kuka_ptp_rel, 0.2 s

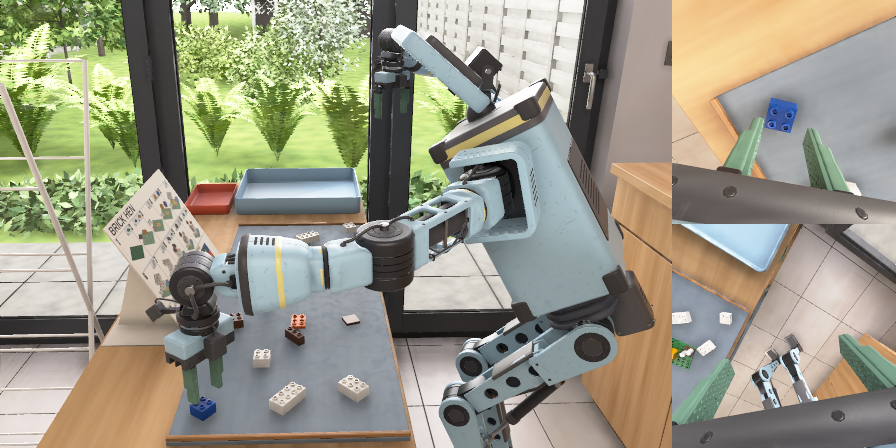R joints 153 55 -87 99 -67 115 -109, 459 -320 1111, 0 0 -100, -38 -93 0, 110. L joints 107 75 -76 50 87 -87 -38, 447 731 820, 0 1 -100, -21 -98 -1, 43. Torso joints 336. Base. Camera -80 1413 1446, 36 -86 -36, -92 -39 0

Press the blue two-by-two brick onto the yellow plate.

L: PTP_REL {A1 -0.04, A2 -0.41, A3 0.06, A4 -1.20, A5 -0.05, A6 0.11, A7 -0.81}
